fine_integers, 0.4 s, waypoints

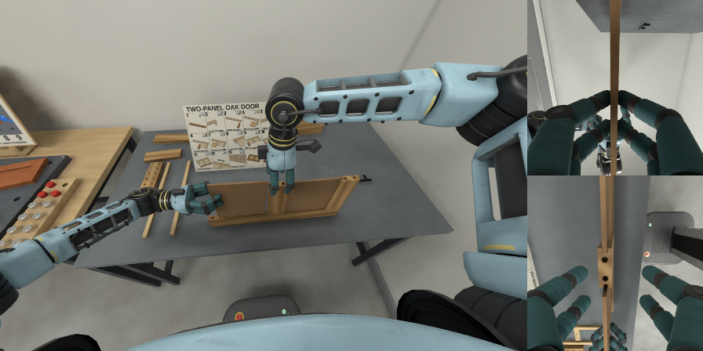R 417 -77 280, 0 0 -100, -100 -1 0, 56, tips 19 -36 131, 19 36 131, -19 36 131, -19 -36 131. L 432 101 195, -1 -100 -3, 100 -1 0, 0, tips 19 7 130, 19 -8 130, -19 -8 131, -19 7 131. Base. Camera 130 -7 663, 62 -7 -78, -10 -99 0
41696,-7660,27998,-22367,22056,54,5583,1861,-3605,13127,1857,3598,13082,-1857,3600,13125,-1857,-3617,13136,43227,10137,19497,12351,12289,-11998,0,1887,679,12982,1857,-842,13031,-1857,-846,13063,-1857,662,13075,0,0,0

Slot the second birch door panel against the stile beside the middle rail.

41689,-7631,28006,-22369,22057,54,5625,1861,-3620,13128,1857,3557,13076,-1857,3599,13130,-1857,-3616,13133,43123,9598,19577,12373,12314,-12128,0,1878,-1436,11772,1757,2938,10045,-1957,3046,9774,-1957,-3138,9881,-1,12,0
